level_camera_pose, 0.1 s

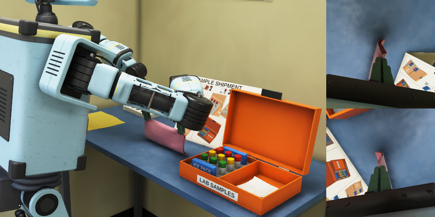R 83 524 1464, 7 97 23, -74 21 -64, 2. L -59 523 1633, 23 97 4, 73 -20 65, 2. Base. Camera 636, 1 28 96, 100 -2 0
R521631616507597523426521436002 L485631658523597504573480565002 B500500500

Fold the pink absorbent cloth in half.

R517632613512595528427527437002 L482631655529595509572472564002
